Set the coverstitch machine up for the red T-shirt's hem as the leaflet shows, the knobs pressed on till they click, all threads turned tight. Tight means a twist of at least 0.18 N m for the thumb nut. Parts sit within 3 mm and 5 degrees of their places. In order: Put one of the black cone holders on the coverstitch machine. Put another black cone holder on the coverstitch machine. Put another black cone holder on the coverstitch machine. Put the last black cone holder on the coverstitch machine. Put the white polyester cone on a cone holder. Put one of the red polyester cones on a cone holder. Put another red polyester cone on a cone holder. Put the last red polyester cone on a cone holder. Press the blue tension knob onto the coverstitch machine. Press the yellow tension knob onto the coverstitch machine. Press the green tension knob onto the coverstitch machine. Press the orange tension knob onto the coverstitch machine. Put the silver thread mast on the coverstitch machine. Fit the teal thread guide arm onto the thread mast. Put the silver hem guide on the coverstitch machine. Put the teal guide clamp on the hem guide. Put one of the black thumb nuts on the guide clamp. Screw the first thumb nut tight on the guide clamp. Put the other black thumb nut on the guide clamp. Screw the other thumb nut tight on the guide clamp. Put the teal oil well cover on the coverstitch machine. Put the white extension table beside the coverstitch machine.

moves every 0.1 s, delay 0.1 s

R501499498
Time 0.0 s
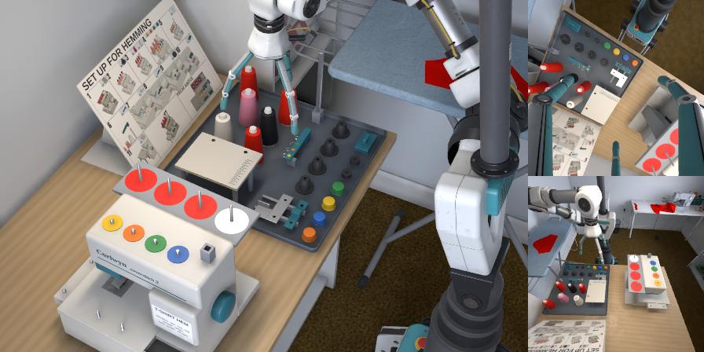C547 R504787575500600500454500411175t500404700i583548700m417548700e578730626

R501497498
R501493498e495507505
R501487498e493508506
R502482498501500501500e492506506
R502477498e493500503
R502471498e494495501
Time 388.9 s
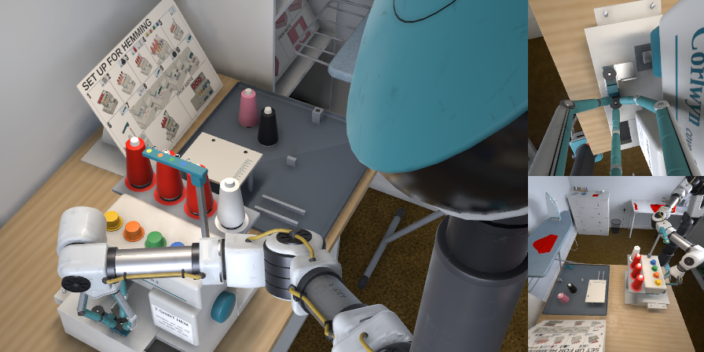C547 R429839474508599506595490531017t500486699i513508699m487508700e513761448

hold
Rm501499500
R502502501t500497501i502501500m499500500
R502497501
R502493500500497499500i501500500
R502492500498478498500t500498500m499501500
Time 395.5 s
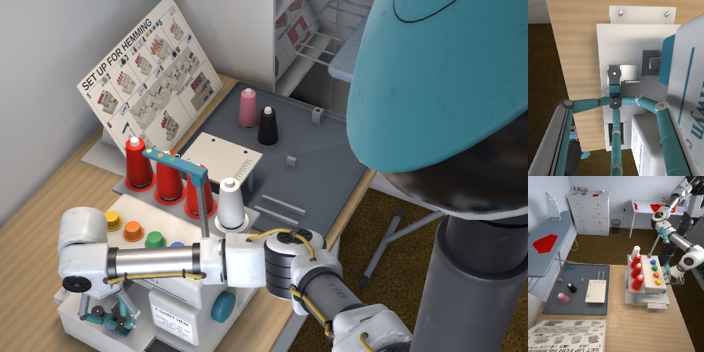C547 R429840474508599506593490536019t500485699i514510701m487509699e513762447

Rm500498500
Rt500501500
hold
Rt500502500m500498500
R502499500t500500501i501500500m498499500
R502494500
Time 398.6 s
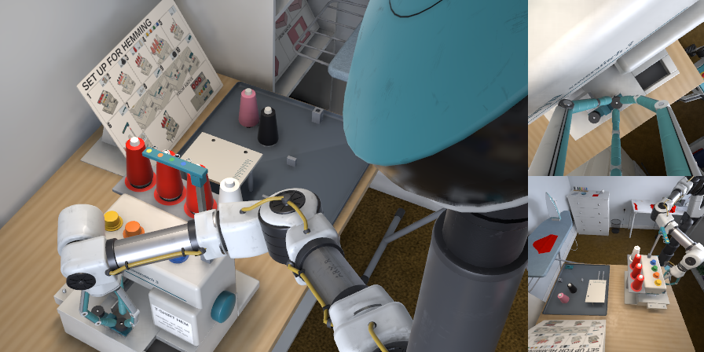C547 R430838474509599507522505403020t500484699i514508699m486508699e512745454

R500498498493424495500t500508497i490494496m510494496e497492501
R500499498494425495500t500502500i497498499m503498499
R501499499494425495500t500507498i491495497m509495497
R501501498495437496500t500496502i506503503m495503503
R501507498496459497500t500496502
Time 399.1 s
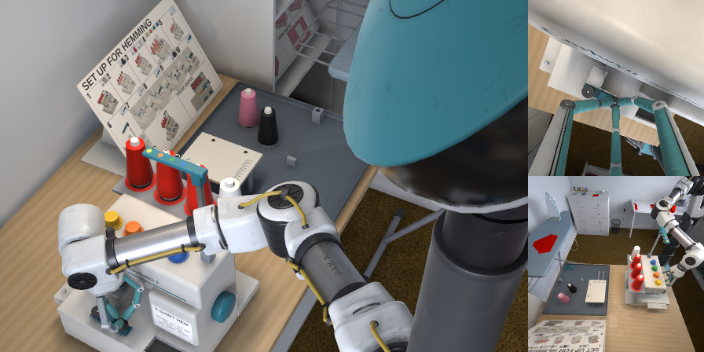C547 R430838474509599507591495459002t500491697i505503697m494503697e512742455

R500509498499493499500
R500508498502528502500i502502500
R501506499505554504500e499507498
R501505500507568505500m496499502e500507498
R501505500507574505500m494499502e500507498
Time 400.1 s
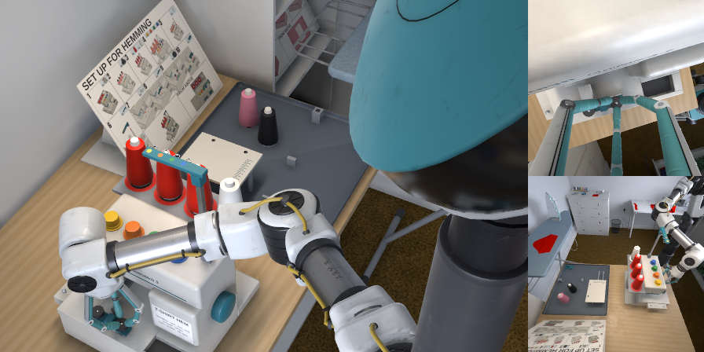C547 R429839474508599507502507400014t500485700i513508699m492507697e512746453

R502504500507577505500m488501505
R502504500507577505500m487501506
R502505500507577505500m486501506
R502505500506576504500m485502506e499509496
R503505500506576504500m485504505e499508497
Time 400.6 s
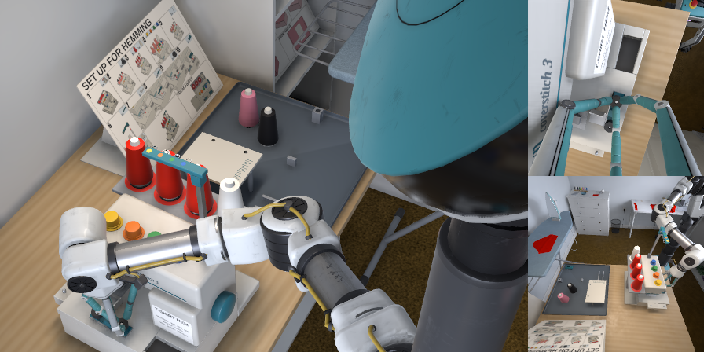C547 R429839474508599507415510448014t500485700i513508699m491504699e513750453

R503505501506577504500i500500501m484505505
R503505501507577505500
R503505501507577505500i501500501m484506505
R503504500507577505500m497503500
R503504500507577504500m509499497e499511495
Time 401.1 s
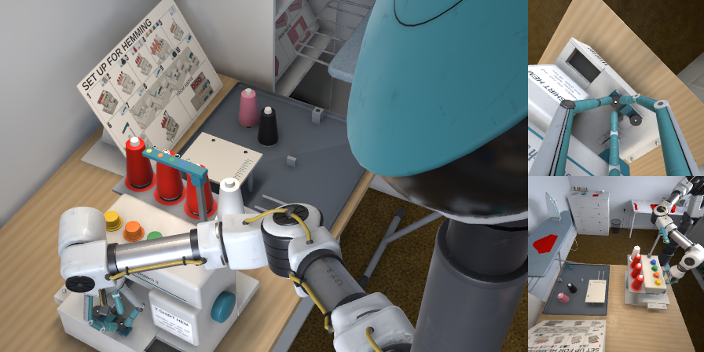C547 R429839474508599507412504547024t500485700i513506698m475509704e513753451

R503504500507577504500i500502502m511498497e499510495
R503504500507577504500i500503502m507498498e499510495
R503504499507577505500m503499499e500511495
R503504499507577505500e500512495
R502504500507577505500i501503502
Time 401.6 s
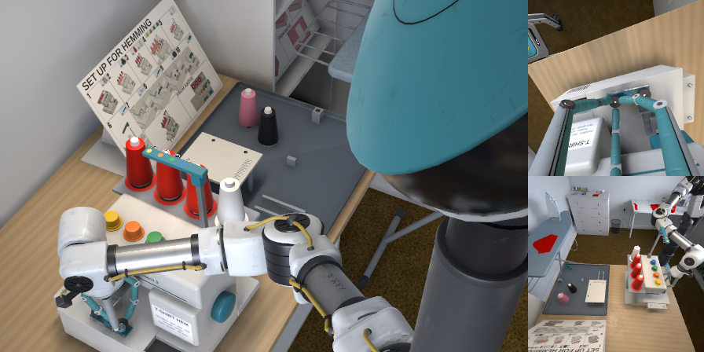C547 R429839474508599507506493600016t500486699i512506699m487507700e513756450

R502504500507577505500i501504502
R502504500507576505500
R502504500507576505500i501502500e499514493
R502504500506564504500i500499499
R502503501504543502500t500498501i500498499
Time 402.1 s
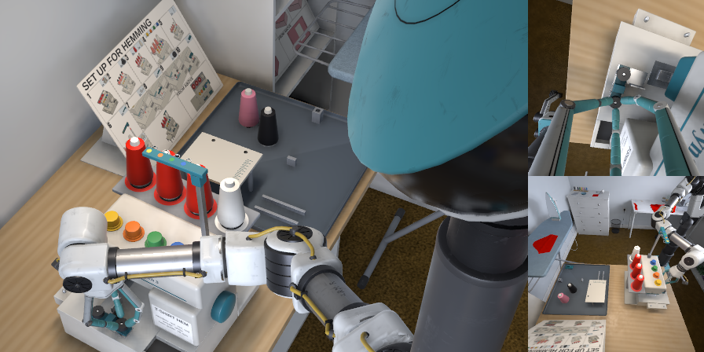C547 R429839474508599506583490554017t500487699i513510701m487507700e513762448

Rt500497501i500498499
hold
R502503500m501500499
Rt500497502
hold
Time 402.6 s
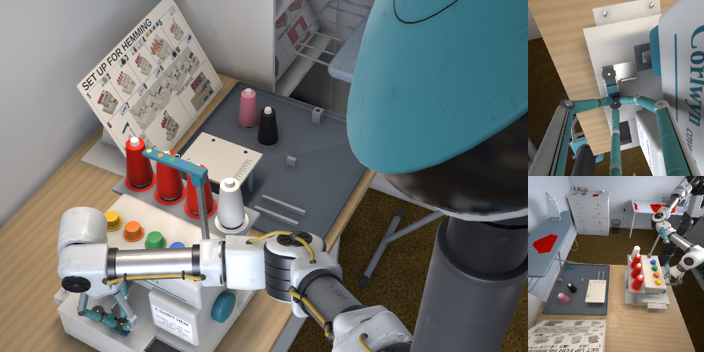C547 R429839474508599506595490530016t500487699i513508700m487507699e513762447

Rt500494502i501501500m499501501
R502498500
R502494500500497499500t500493502
R501492499499478498500
R501493498497456497500
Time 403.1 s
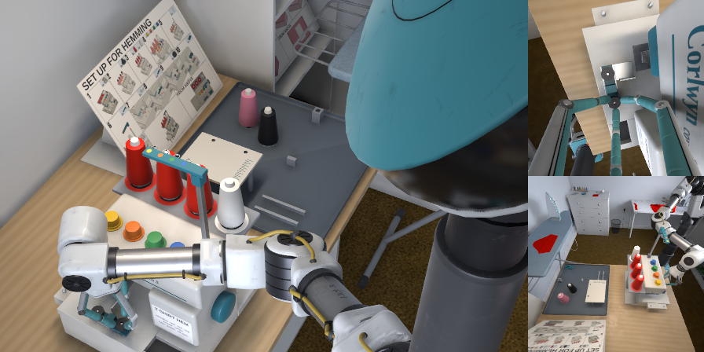C547 R430839474509599507593489535022t500480701i514508700m486508700e513762447

R501495498495437496500t500502499e500487507
R501498498494429495500t500504499e500486507
R500498499493426495500t500503499
R501498498493425494500
R501498499493425495500
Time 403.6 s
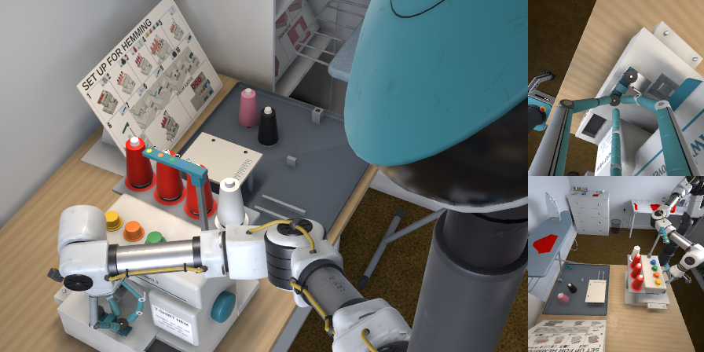C547 R430838474509599507517492598020t500483700i514508700m486508700e513757450

R501498499494425495500
R501499499494425495500e499489504
R500498498493425495500
R500499498493425494500
R500498499493425494500
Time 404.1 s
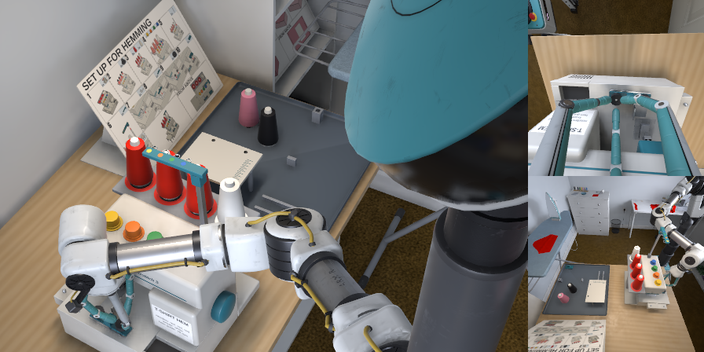C547 R430838474509599507424502565020t500483700i514508700m486508700e513753452

R501499499494425495500e498489504
R501498499494425495500
R501498498493425495500
R501498498493425494500
R500498499493425494500
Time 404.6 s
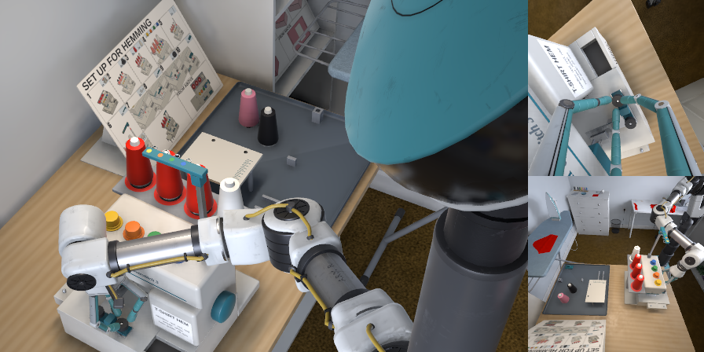C547 R430838474509599507403510478020t500483700i514508700m486508700e513749453

R501499499494425495500
R501499499494425495500e498492502
R501498499494425495500
R500498499493424495500
R501499500493424494500
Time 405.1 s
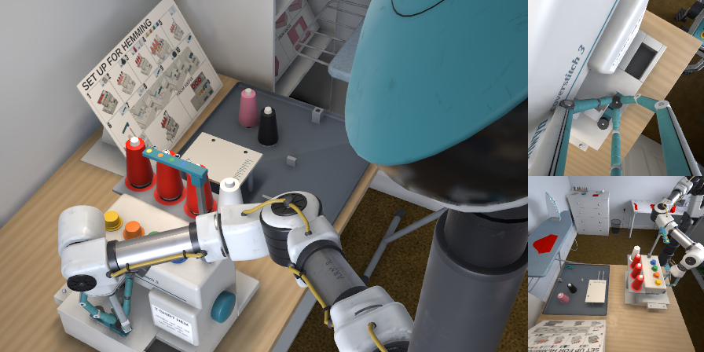C547 R430838474509599507481509402020t500483700i514508700m486508700e513746454

R501499499493424494500
R501498498493425495500t500502499i499499499m502499499e497494501
R500498498493425495500t500502500i499499500m501499500
R500498498493425495500
R500498499494425495500e497493501
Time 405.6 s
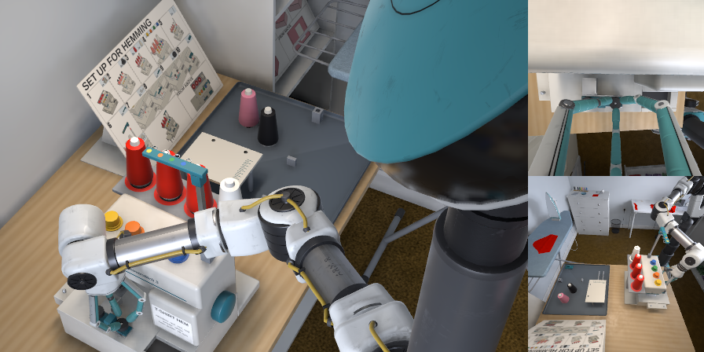C547 R430838474509599507567499426017t500485700i513508700m487507700e512744454

R501500498494429495500
R501504498496448496500
R501508498498474498500
R500508499501511501500
R501506499504542503500
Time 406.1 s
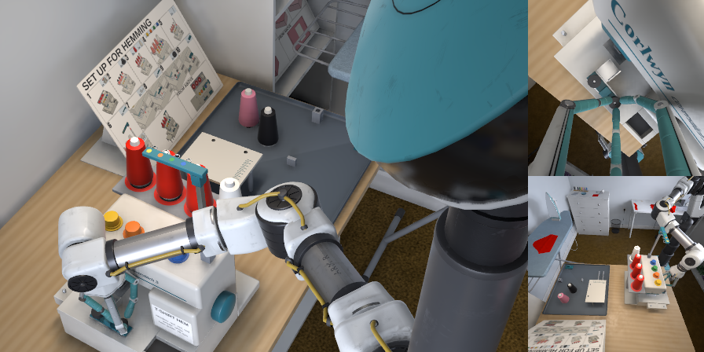C547 R430839474509599507596493473016t500485700i513508700m489509699e511743454

R501505500505563505500e500506499
R501504500506572505500
R502504500507575505500m497497501
R502504500507576505500
R502504500507577505500
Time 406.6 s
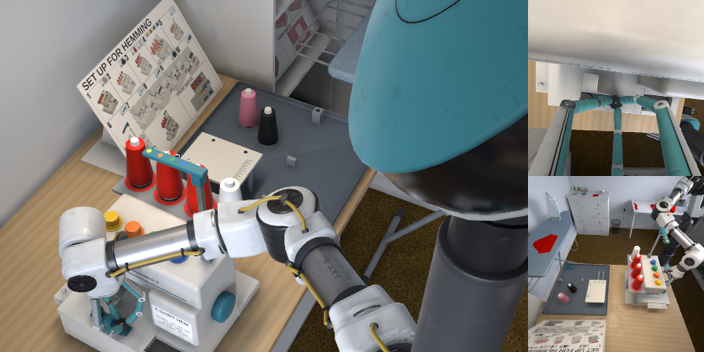C547 R429839474509599506542502409016t500485700i513508700m490510698e512745454

R502504501507577505500m495495502
R502503501507577505500m494495502e499508498
R502503501507577504500
R502503501508577504500m493495503
R502503500507577505500
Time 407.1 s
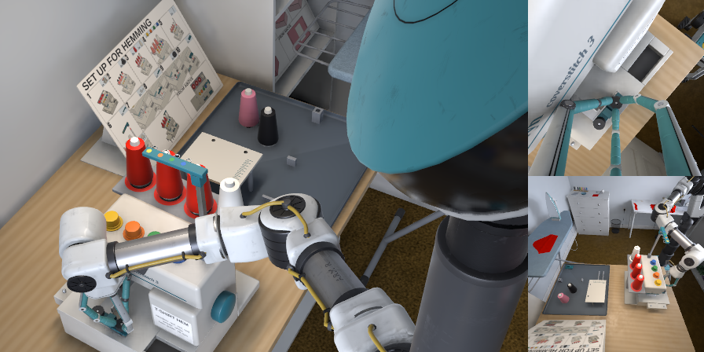C547 R429840474509599506443510418019t500485700i514507699m484506700e512748453

R502503499507577505500i498501500
R501502499507577505500m503501499e501509497
R501502500507576505500i496504501m504503499
R501502500507576505500i496505501m504503498
R501502500508577505500i495506502m503502499
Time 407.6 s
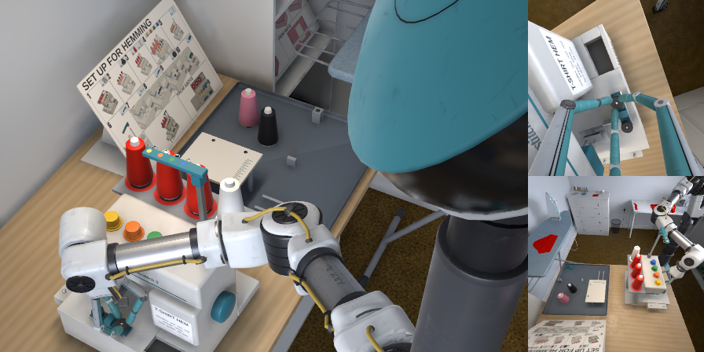C547 R430840474509599506401508508018t500485700i515504699m486507700e513751452

R501503500508577505500i494507501e500510496
R501503501508577505500i494507501
R502503501507577505500i495507501
R503503501507577505500i496507501
R504502501507577505500e501511496
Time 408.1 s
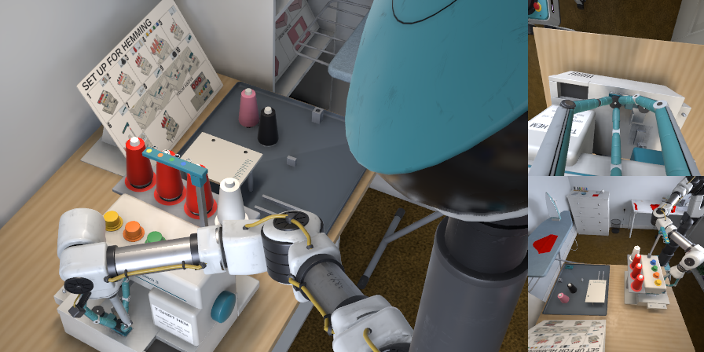C547 R429840474508599506456498590016t500485700i512506699m488508699e513755450

R503503501507577505500i497507501e500511495
R504502501507577504500m500499500
R502502500507577505500t500501499i499501500
R500502500507577505500t500502499
R499502501508577505500i500499500e498513493
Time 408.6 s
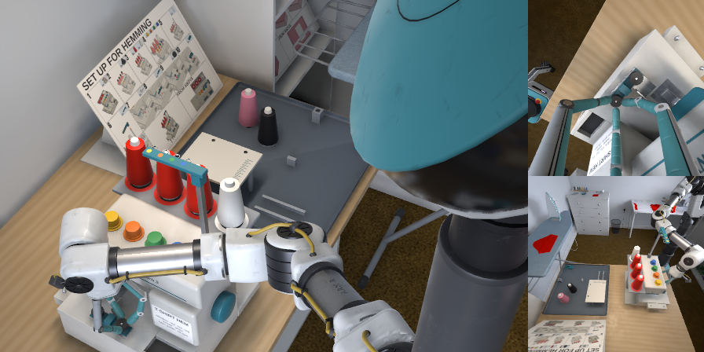C547 R430840474509599506563490577019t500483700i510513700m487508700e513760448

R501501501507573505500t500503500i501497500
R502500500506554503500i501496500m500498500
R502500499503532502500t500506499i501496499
Rm499495500
Rt500507498i500497499
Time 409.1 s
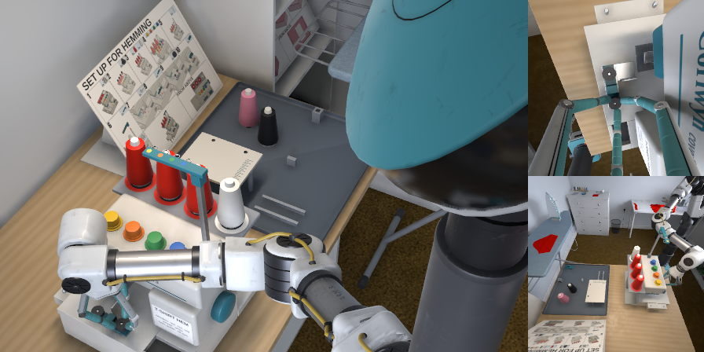C547 R430840474509599506595490530020t500482700i513509700m487510700e513763447

Rt500507498m500495499
Rt500508498i499497499m500495499
R501497500501499500500t500504498i503499499m497497499
R502491500500496500500t500503498
R502489500499484499500t500500498i505501499m496499499
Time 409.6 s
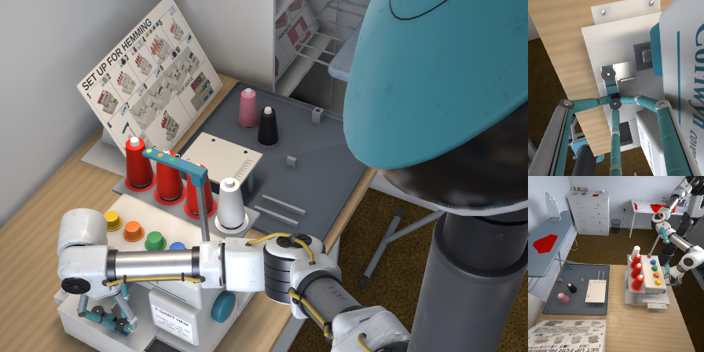C547 R430840474509599507595490530022t500483699i516508699m484507699e513763447

R502489499497466498500i503502500m497502500
R501494498496449496500t500497500m499503500e499488506
R500496498495439496500t500496502i500501501m500503501e499487506
R500498499495435495500t500497501e498487506
R500498498494434495500
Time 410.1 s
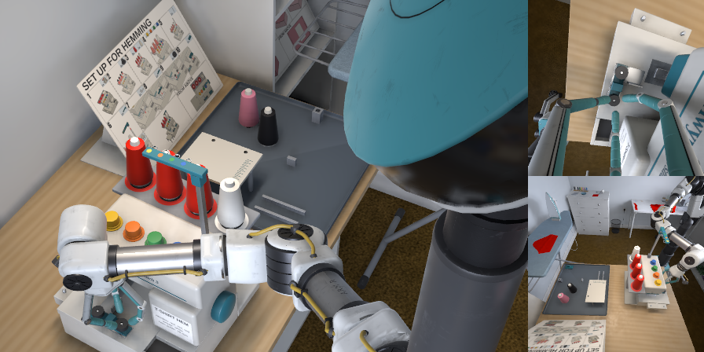C547 R430838474509599507550489586029t500480699i518510700m481510700e514759449

R500499498494434495500t500499500
R500498498494434495500
R501498499494434496500
R501498499494434496500e499490504
R501498499494434495500
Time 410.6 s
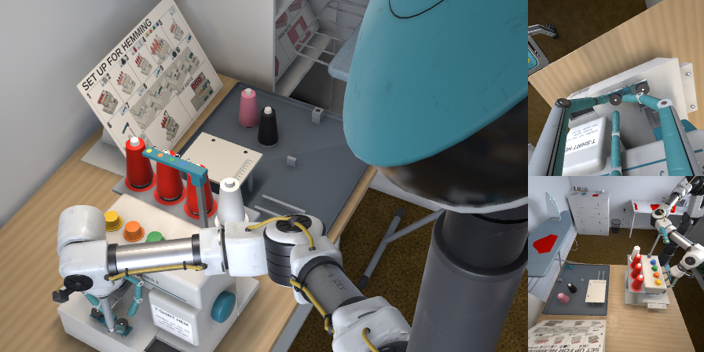C547 R430838474509599507462497593028t500479699i518510700m482509700e514756451

R500498499494434495500
R501499500494434495500
R501499499494434495500e498490503
R501501498495444496500t500501500i499500500m501500500
R500505498497464498500
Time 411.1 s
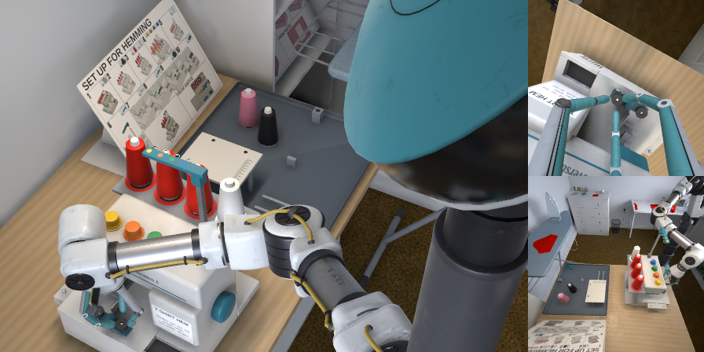C547 R430838474509599507407506537029t500479699i518510700m482510700e513752452

R500509498498483499500
R501511499
R501509498
hold
hold
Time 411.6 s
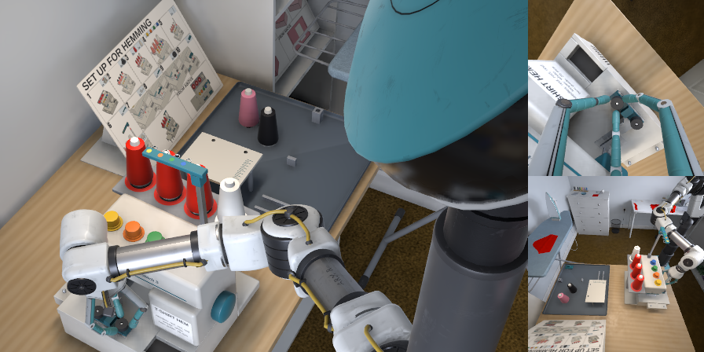C547 R430842474509599507403507523027t500480699i518510700m483510700e513753451

hold
R500499499t500505500i495497500m505497500
hold
Rt500505500i500500499m505497500
R501499499t500502499i496498498m502499499
Rt500512495i482490493m515491493
Rt500521492i471484488m526485488
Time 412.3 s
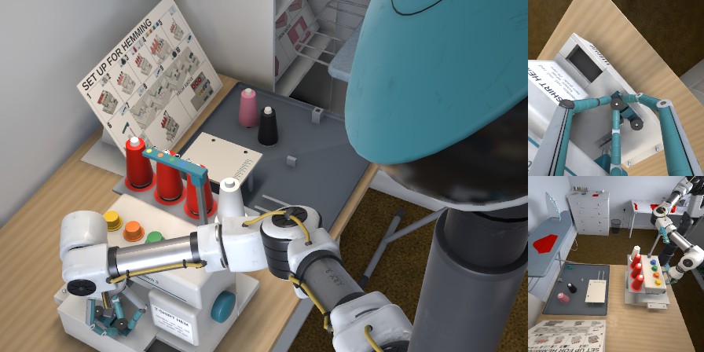C547 R430842474509599507403507523021t500484699i517509699m487508700e513753451

R501498499500502500500t500521492i471484488m526485488
R500498498501506500500
R500498498501510501500t500521492i469483486m527485487
R500498498502512501500t500524491i465481484m530483485
R500498498501513501500t500527489i462480481m534481482
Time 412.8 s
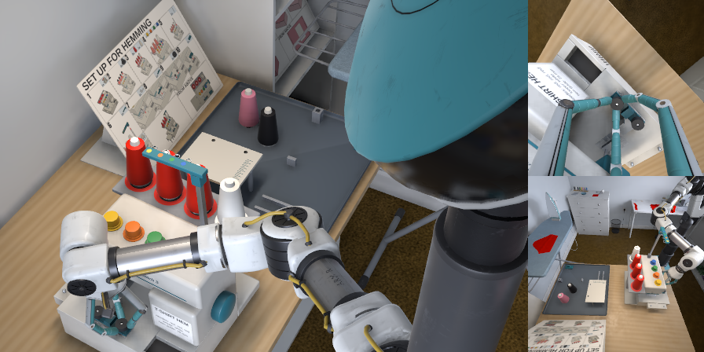C547 R430842474509599507405507529018t500485698i517508699m489507699e513753451

R500498498501513501500t500528488i459479480m535479481
R500498498501513501500i459480480m534479481
R500498498502514501500i459481481
R500498498502514501500
R499498498502514501500
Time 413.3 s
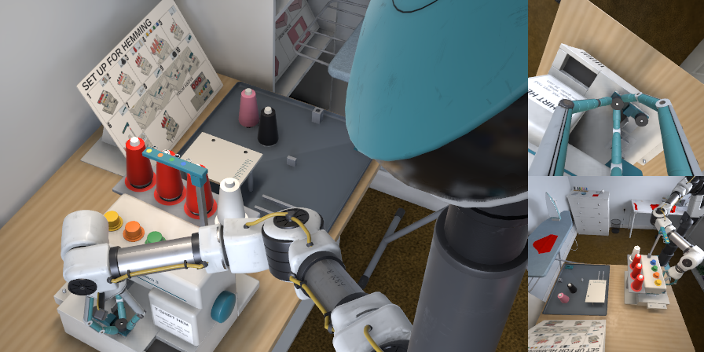C547 R430842474509599507411505546018t500486698i518507699m490508699e513754451

R499498498501513501500i458483481m532478482
R499498498501513501500i457485481m531477482
R499498497501514501500
R499498497502514501500i455487480m529475482
R498498497502514501500
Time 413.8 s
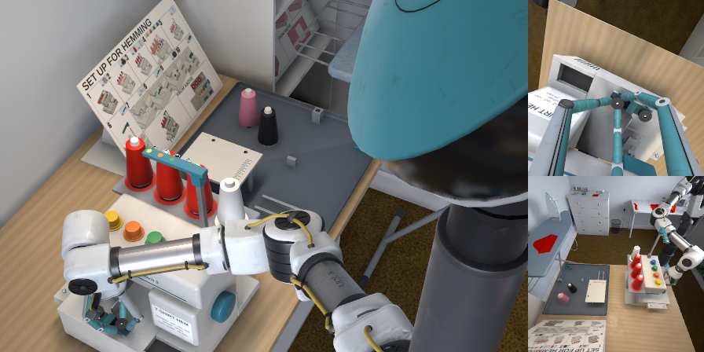C547 R430842475509599506421503561018t500486698i519505699m492509699e513755451

R498498498502514501500i454489480m529473481
R499498499501512500500e497499499
R500498500501508500500t501528489i456491481m531470481
Rt501527489i456492481m531470480
Rt501528489i455493481m531469480
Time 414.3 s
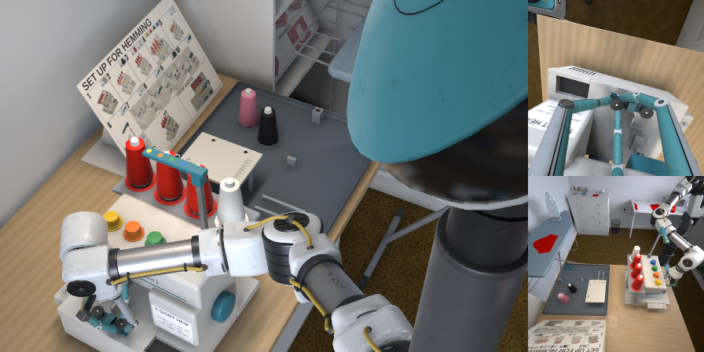C547 R430842474509599506431502572018t500486698i516504699m490510699e513755450

hold
Rt501528489i455494481m530468480
hold
hold
hold
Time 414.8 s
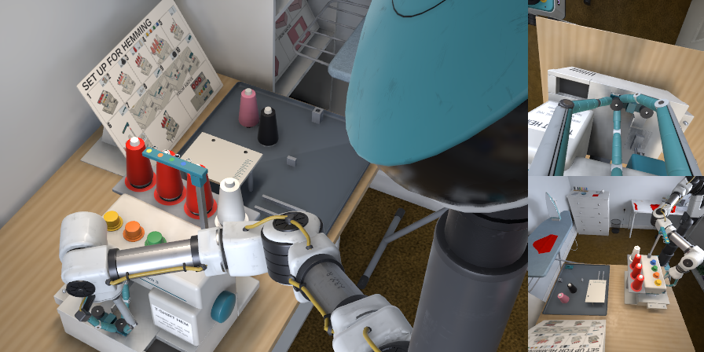C547 R430842474509599507431501573018t500486698i515506699m488509699e513755451

Rt501527489i456494481m532468479
hold
hold
Rt501514495i479493492m518484491
Rt500501500i501499500m501501500
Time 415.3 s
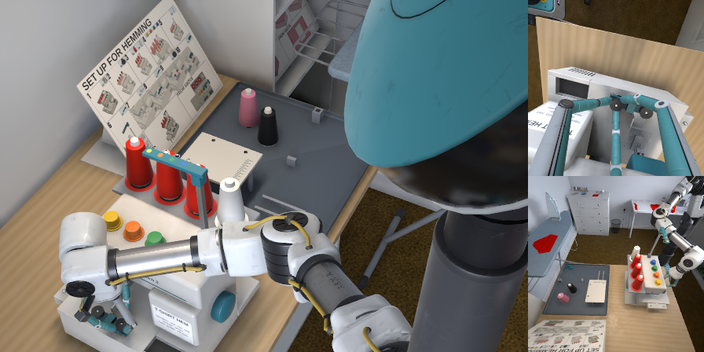C547 R430842474509599506431501573018t500486698i514507699m486508700e513755451

Rt500499500i501500500m500501500
Rt500499500i501501500m499501500
Rt500499500i501501500m499501500
Ri501502500m498501500
hold
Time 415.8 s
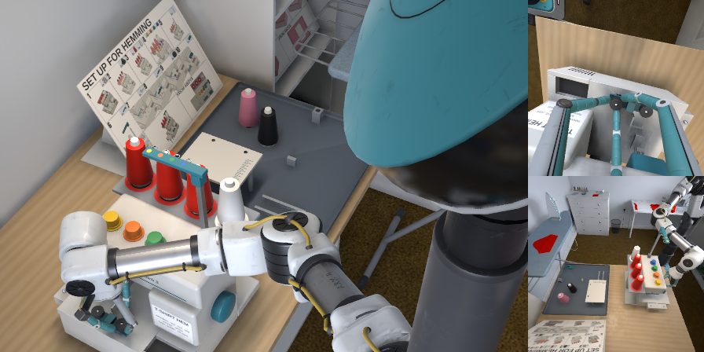C547 R430842474509599507432501573026t500481699i519508699m484510700e513755451

Rt500500499
hold
Ri499501499
hold
Rt500501500
Ri498500500
hold
Rt500502499
hold
hold
Ri498499500
hold
Rt500502500
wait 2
R500498499499492500500
R500498499499484499500i498499499
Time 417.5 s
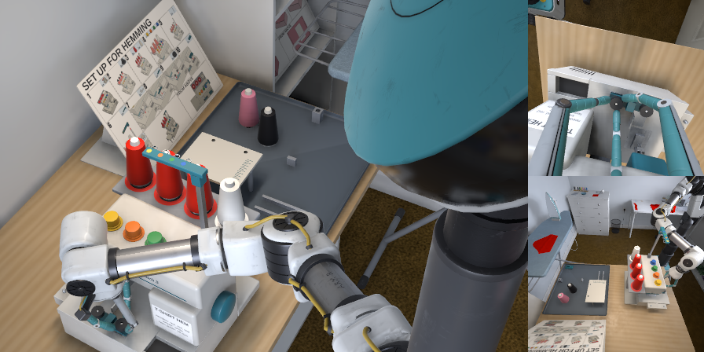C547 R430842474509599507431501572026t500482698i518509699m484511700e513755451

R501498499498473498500
R501499498497466498500i499498499
R501498499497462497500
R500499498497462497500
R500498498498472498500i499498500
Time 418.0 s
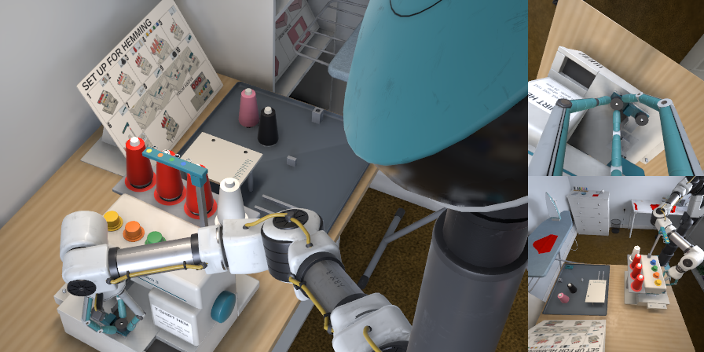C547 R430842474509599507405506531025t500483698i518509699m484511700e513754451

R501499498
hold
Rt500497502i500501501m503497500
Ri500502500m505496499
Rt500497501m505496500
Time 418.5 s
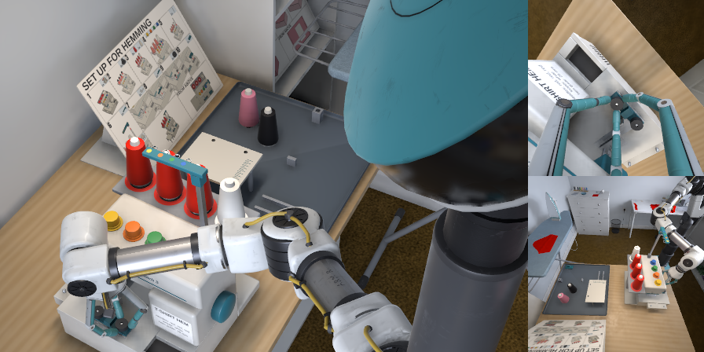C547 R430842474509599507403507523026t500480700i519510700m486509700e513753451

Rt500505499i493497498m506496498
Rt500517494i479488492m520488491
Rt500526490i466481485m532481483
Rt500527489i463479482m536479480
Rt500521492i469481486m531482484
hold
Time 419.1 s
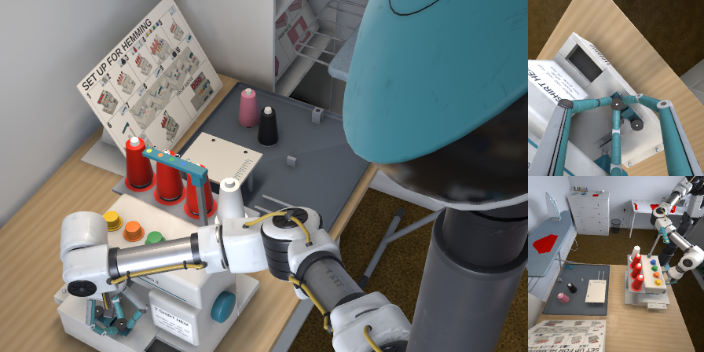C547 R430842474509599507403507523019t500485698i515510699m488507699e513753451

R500498498500504500500t500522491i469480485m532482483
R500498498501508500500m534483483
R500498498501511501500i468479484
R500497498501513501500e498499500
R500497498501513501500
R500497498501513501500t500525490i463479482m536482481
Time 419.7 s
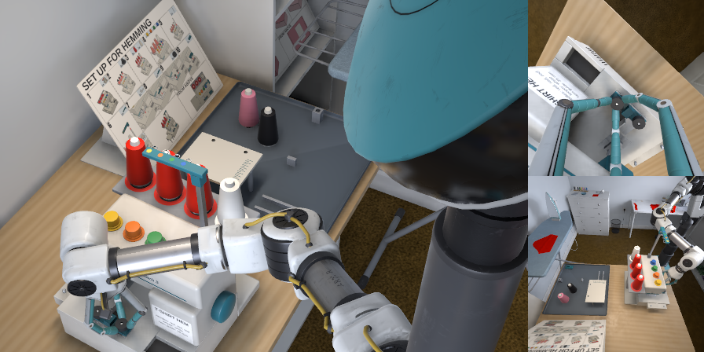C547 R430842475509599507406506534018t500486698i517508699m489507699e513753451

R500498498502513501500i462480482
R500498497502513501500i462482482m534481481
R500498497502513501500
R500498497501514501500
R499498497501514501500i460485482m532479482
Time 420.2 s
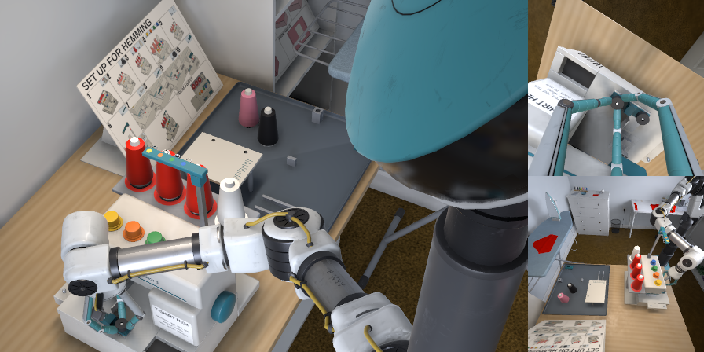C547 R430842475509599507414504551018t500486698i519506699m491508698e513754451

R499498497501514501500
R499498497501513501500t500524490i458487481m530477482
R499498497502513501500i457489481m529476482
R498498497502513501500i456490481m528475483
R498498497502513501500i455492481m527474483
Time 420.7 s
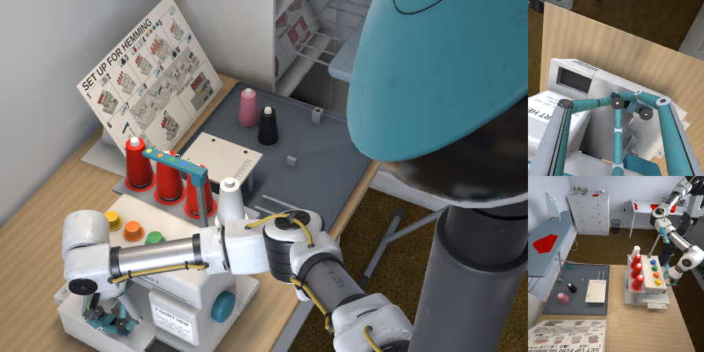C547 R430842475509599507424502565018t500486697i520504698m493510698e513755451

R498498497501510501500
Ri453494481m525472483
hold
Rt501524491i452496481m524471483
hold
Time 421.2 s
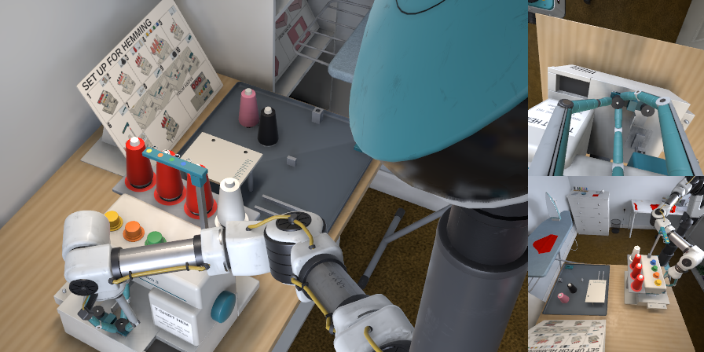C547 R431842475509599507431501572018t500486697i520504699m493509698e514755451

Rt501524490i451498480m524470482
Rt501523490m524469482
Rt501523491i450499480
hold
Rt501523491i450499480
Rt501523491i450499479
